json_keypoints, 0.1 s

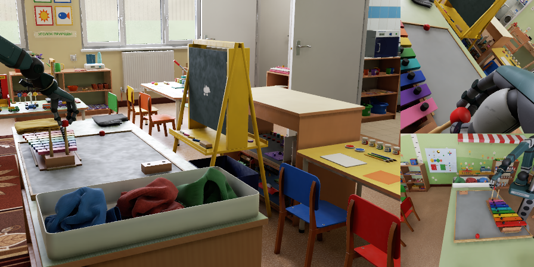R 256 462 182, -3 4 -100, 44 90 2, 19, tips 15 30 124, 24 64 125, 5 63 125. Base. Camera 1122 -930 534, -24 94 -25, 97 25 0
{"arm": {"points": [259.4, 457.0, 302.1, 247.5, 444.4, 181.8, 264.7, 479.1, 182.7], "thumb": [15.3, 29.6, 123.9], "index": [23.8, 63.6, 125.2], "middle": [5.5, 63.1, 124.5]}, "base": [0.0, 0.0, 0.000]}

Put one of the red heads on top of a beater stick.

{"arm": {"points": [259.3, 457.3, 294.9, 250.7, 451.4, 174.8, 261.3, 472.7, 175.3], "thumb": [17.2, 45.2, 119.0], "index": [22.8, 54.5, 123.1], "middle": [5.5, 56.2, 121.9]}, "base": [-0.1, -0.1, 0.000]}
